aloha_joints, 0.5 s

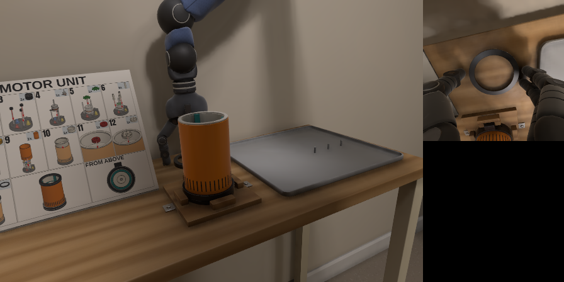R joints 90 28 -125 98 -56 -4 -76, 723 -157 21, -1 -1 -100, -58 -82 1, 118, tips 0 -71 177, 15 69 178, -15 69 178. Torso joints 900. Base. Camera 163 308 307, 68 -66 -32, -71 -70 -7
[1.579, 0.489, -2.185, 1.711, -0.974, -0.076, -1.329, 0.77, 0.000, -0.071, 0.177, 0.015, 0.069, 0.178, -0.015, 0.069, 0.178, 0.900, 0.000, 0.000, 0.000]

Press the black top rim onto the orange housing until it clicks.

[1.578, 0.490, -2.185, 1.711, -0.973, -0.076, -1.329, 0.71, 0.000, -0.066, 0.177, 0.015, 0.064, 0.178, -0.015, 0.064, 0.178, 0.899, 0.000, 0.000, 0.000]
